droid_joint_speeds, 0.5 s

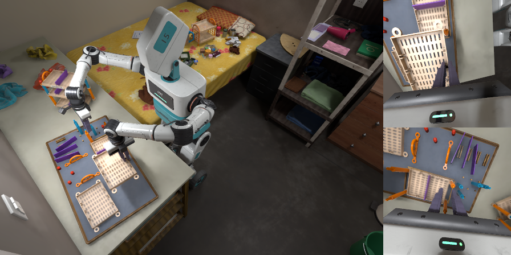R joints 111 44 -106 94 -79 84 50, 513 -233 193, 10 1 -100, -3 -100 -1, 27. L joints 121 21 -115 90 -61 79 -38, 475 92 209, 0 0 -100, -99 13 0, 9. Torso joints 348. Base. Camera 650 701 1218, -44 -41 -80, -70 71 3

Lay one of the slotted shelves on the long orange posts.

[-0.01, 0.09, 0.00, -0.55, 0.08, 0.25, -0.80, 0.79, -0.04, -0.60, 0.13, -0.29, 0.13, -0.03, 0.28, 1.00, 0.001, 0.000, 0.000, 0.000]
